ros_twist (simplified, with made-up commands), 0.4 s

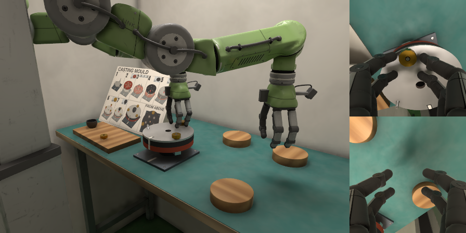R 372 -429 140, 0 0 -100, -84 -55 0, 49, tips 18 -33 147, 18 33 146, -18 33 147, -18 -32 147. L 445 -80 108, 0 0 -100, -56 -83 0, 36, tips 18 26 146, 18 -26 147, -18 -26 147, -18 26 146. Base. Camera -304 -528 406, 81 50 -30, 52 -85 -2

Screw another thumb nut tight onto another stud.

right_twist: {linear: {x: 0.000, y: 0.000, z: 0.000}, angular: {x: 0.00, y: 0.00, z: 0.00}}
right_gripper: {position: 0.050}
right_thumb: {thumb_x: 0.000, thumb_y: 0.000, thumb_z: 0.000}
right_index: {index_x: 0.000, index_y: 0.000, index_z: 0.000}
right_middle: {middle_x: 0.000, middle_y: 0.000, middle_z: 0.000}
right_ring: {ring_x: 0.000, ring_y: 0.000, ring_z: 0.000}
left_twist: {linear: {x: 0.016, y: 0.014, z: 0.000}, angular: {x: -0.01, y: 0.00, z: -1.31}}
left_gripper: {position: 0.010}
left_thumb: {thumb_x: 0.000, thumb_y: -0.029, thumb_z: 0.000}
left_index: {index_x: 0.000, index_y: 0.033, index_z: -0.004}
left_middle: {middle_x: 0.000, middle_y: 0.031, middle_z: -0.004}
left_ring: {ring_x: 0.000, ring_y: -0.031, ring_z: -0.003}
cmd_vel: {linear: {x: 0.000, y: 0.000}, angular: {z: 0.000}}
